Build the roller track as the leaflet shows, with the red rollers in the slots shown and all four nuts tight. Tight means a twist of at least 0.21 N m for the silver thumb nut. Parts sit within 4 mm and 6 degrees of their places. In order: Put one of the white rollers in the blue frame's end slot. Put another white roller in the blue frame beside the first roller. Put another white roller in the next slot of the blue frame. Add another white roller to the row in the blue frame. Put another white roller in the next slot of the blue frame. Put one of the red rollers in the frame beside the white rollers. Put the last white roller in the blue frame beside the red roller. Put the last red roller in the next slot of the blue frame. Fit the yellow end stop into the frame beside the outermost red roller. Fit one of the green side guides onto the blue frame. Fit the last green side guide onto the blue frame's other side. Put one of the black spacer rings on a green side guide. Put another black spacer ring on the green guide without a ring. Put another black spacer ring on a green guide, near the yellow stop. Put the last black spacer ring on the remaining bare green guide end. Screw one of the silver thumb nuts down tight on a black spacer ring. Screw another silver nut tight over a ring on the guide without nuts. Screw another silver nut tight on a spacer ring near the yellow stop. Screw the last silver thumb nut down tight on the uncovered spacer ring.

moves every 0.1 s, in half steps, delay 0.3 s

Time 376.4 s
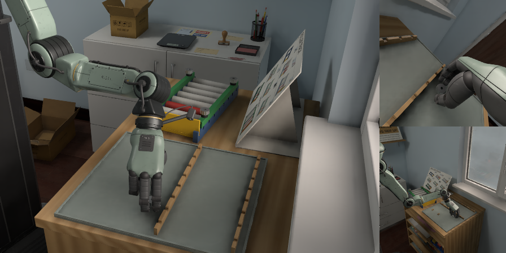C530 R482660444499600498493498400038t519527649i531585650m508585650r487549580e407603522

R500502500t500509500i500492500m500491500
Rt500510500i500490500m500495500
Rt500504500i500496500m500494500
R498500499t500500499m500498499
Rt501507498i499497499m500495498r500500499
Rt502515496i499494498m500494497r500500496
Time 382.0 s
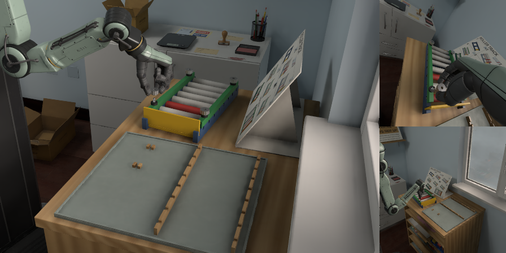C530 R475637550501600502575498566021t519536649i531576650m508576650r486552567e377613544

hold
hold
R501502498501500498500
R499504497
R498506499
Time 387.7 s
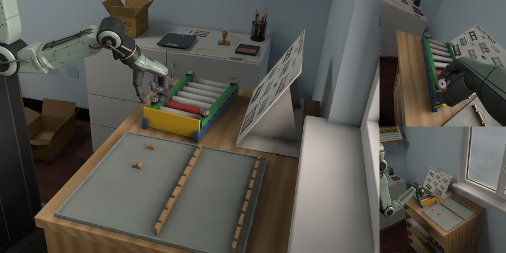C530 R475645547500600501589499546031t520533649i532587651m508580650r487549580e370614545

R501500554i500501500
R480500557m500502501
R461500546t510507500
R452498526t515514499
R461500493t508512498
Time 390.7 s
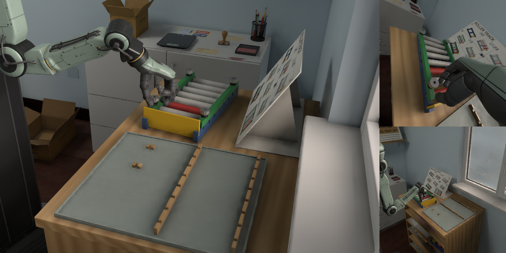C530 R478645545500600500589500546028t520533649i530579650m508579649r487549580e373614545

R501500554
R479500554
R459500545t510508499
R452500526t515515499
R461500493t508512498
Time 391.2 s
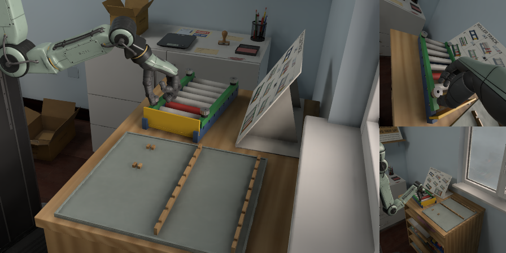C530 R477646555499600500589501546039t511521649i530579650m508579649r487549580e372614545

R476502462t501502500
R500502443t498498500
R521504437t497497501m499492499
R536504453m499485497
R543502474i498490498m500489497
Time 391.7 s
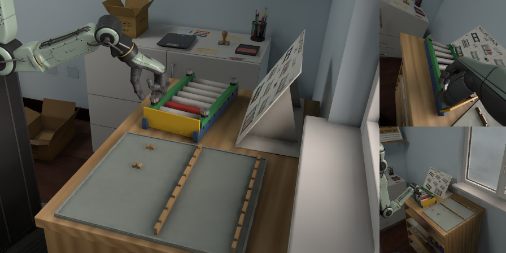C530 R471645551501600501588499547034t521534648i532585651m509590652r487549580e365614546

R536500508i498489498m500498499
R524500538i500497500m500502501
R501500554i500500501m500503501
R478500556i500502501
R459500545t510507500i500501500
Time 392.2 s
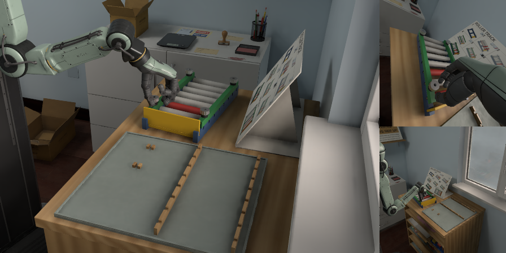C530 R480646550500600500589501546030t515529649i530578650m508578650r487549580e375613545

R452498526t515514499
R461500493t508512498
R476502462t501502499
R500502445t498498500
R521504437m499492498
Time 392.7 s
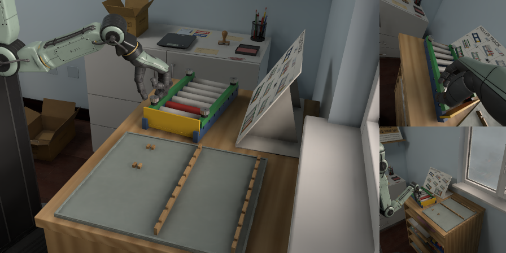C530 R470645556500600500589500546026t522536648i531579650m509583651r487549580e364614546

R536506453m498485497
R544504472i498490499m499488497
R537500506i498489498m500498499
R522498537i499497499m500502500
R501500554i500501500
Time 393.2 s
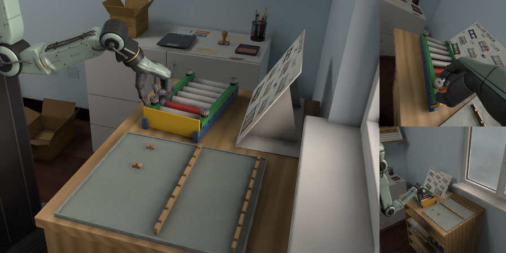C530 R477646546500600500589500546027t520533648i531581650m508577649r487549580e372614545

R480500557m500502501
R459500545t510507500
R451500528t515514500
R461500495t508512499
R476502462t501502500
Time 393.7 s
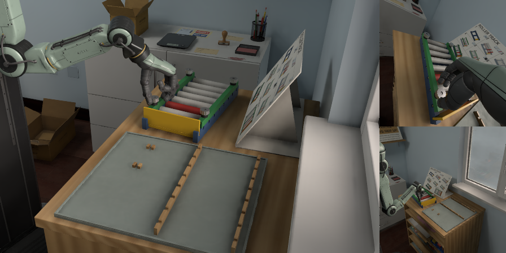C530 R475646556500600500589500546035t516525649i531579650m508579650r487549580e369614546

R500502443t498499500
R522504435m499492498
R536504453t498498500m498485496
R540504470i497490498m499488496
R527502486i498489498m500498499
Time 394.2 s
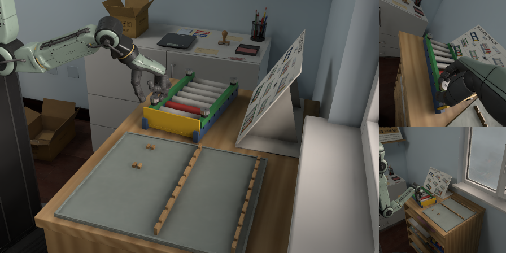C530 R472645549501600501589499547034t521534648i533588651m509587652r487549580e367614546

Ri499496499m500502501
Ri500501500
R501498503m500502501
R502500505
R510500520
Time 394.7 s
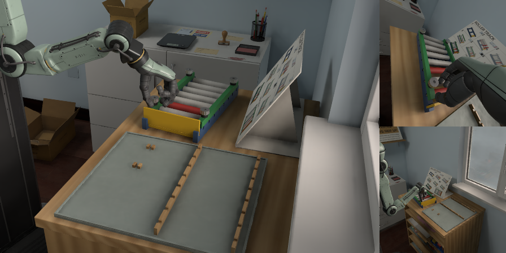C530 R478646545500600500589500546026t520533648i530578649m508578650r487549580e373614545

R514502540
R500500551
R479500554
R459500545t510507500
R452500526t515515500
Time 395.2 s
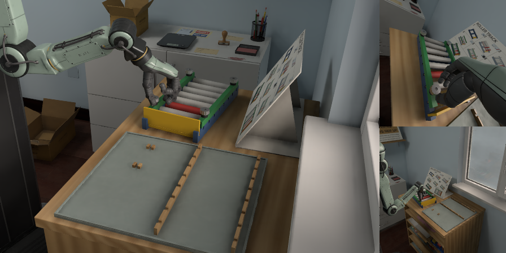C530 R479646553500600499589501546036t508524648i530579650m508579650r487549580e374614545

R461500493t508512499
R476502462t501502500
R500502443t498498500
R522504435t497497500m499492498
R536504453m499485496
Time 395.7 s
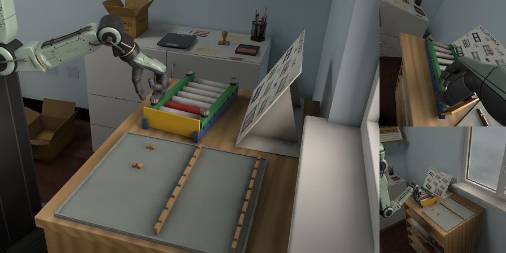C530 R470646555501600500589499546028t523536648i530579650m509586652r487549580e363614547

R543504474i498490499m499489497
R536500508i498489498m500498499
R522498537i499497500m500502501
R501498554i500501500
R480500557m500502501
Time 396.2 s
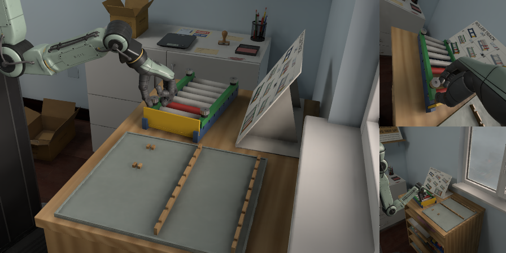C530 R479646548500600500589500546025t520533648i530578649m508577649r487549580e374614545

R459500545t510506500
R449500529t516511500i500502500m500502500
R460500496t513512499
R477502465t502502500
R500502443t498498500
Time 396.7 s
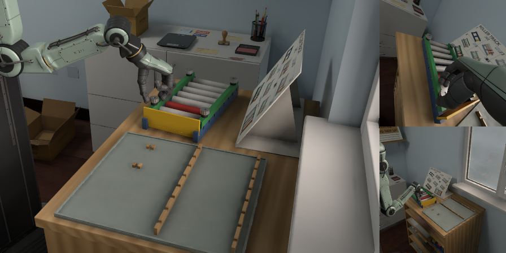C530 R471646557500600500589500546028t520532648i531580650m508580650r487549580e366614546

R520502439
R525502474m498487497
R523500507t499501500i497497499m499494497
R512500517t500504500i498496499m500502499
Rt500503500
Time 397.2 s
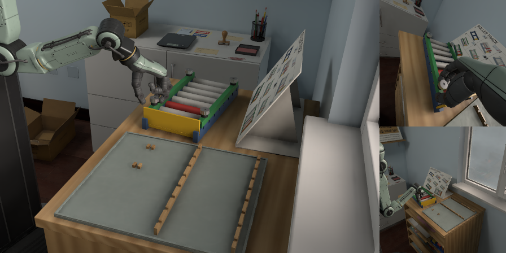C530 R473646549500600501588500547034t520532648i532586651m508584651r487549580e368614546

Rt500503500i500501500
Rt500501500i500499500m500499500
R500500500t501510498i500495499m500495499r500500498
Rt502520494i499490498m500490497r500500496
Rt503528490i499487497m499487496
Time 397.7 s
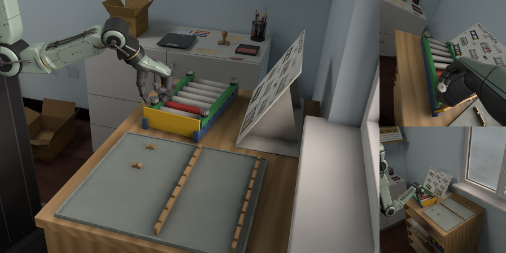C530 R475646551500600500589500546030t519534649i530582650m508585649r487549580e369614546

R503498504r500500496
Rt503527490i498487496m500491497r500500497
R504498502500504500500r500500497
R504498502500524500500r500500497
R504498502500548500500t504527490r500501497
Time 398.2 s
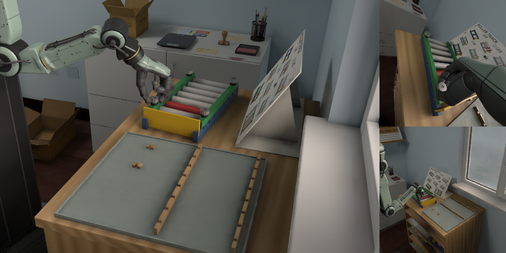C530 R474646551500600500589500545020t519538648i530578649m508577648r487549574e369614546

R504498502501558498500r500501497
R504498500499560497500
R504498497498560499500t510527490m499490496r500501497
R504498497498560499500
R504498500500560500500t513527491m499491497r499501498
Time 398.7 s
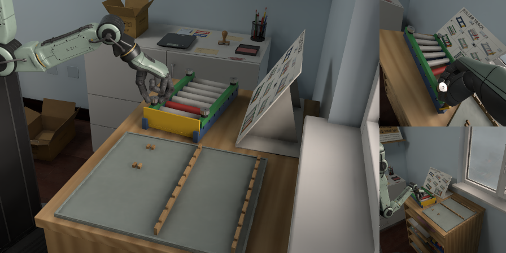C530 R474646552500600500600500506020t513539647i531576649m509579648r487550570e362614546

R504498502500560500500
R504498502498560499500t516527491i498488497m500493498r500501500
R504498502498556499500t517526490i497487496m500494498r500501500
R506496505501536498500
Rt518524491m500497499
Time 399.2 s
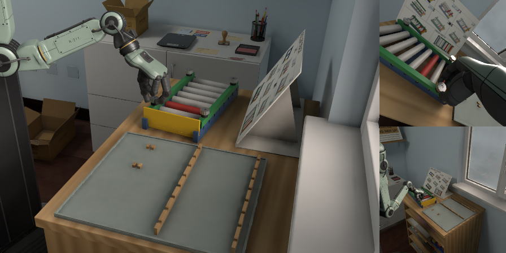C530 R474646551500600500588500452016t511541647i531578649m508573647r486551567e365614545

hold
Rt519524491
Rt513519494i498489497m500497499
Rt504507498i499496499m500499499
Rt499500500i500501500m500501500
